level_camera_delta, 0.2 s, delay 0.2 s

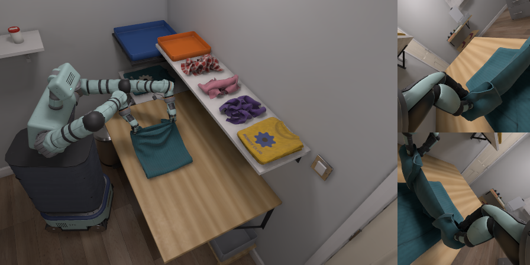R -280 1146 1092, 1 100 -2, 69 -2 -72, 0, tips 13 28 105, 18 41 105, 3 38 105. L -80 1145 1190, 1 100 -2, -46 2 89, 0, tips 12 -27 104, 18 -38 104, 3 -39 106. Base. Camera 1330, 5 72 69, 100 -7 0

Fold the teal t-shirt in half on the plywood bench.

R494532529497497495501t503530485i497481489m501490494 L494533528494500497500t504470487i496518490m502511494 B500500500
